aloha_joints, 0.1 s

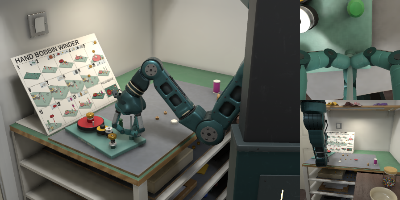R joints -74 21 119 17 -102 162, 164 404 41, 1 1 -100, 19 -98 -1, 1, tips 0 -8 134, 8 4 135, -8 5 135. Torso joints 615. Base. Camera -954 266 664, 91 6 -40, 6 -100 -2
[-1.290, 0.359, 2.083, 0.299, -1.779, 2.829, 0.01, 0.000, -0.008, 0.134, 0.008, 0.004, 0.135, -0.008, 0.005, 0.135, 0.615, 0.000, 0.000, 0.000]

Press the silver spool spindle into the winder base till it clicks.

[-1.290, 0.344, 2.045, 0.296, -1.745, 2.817, 0.11, 0.000, 0.010, 0.118, -0.017, -0.011, 0.108, 0.017, -0.010, 0.108, 0.614, 0.000, 0.000, 0.000]
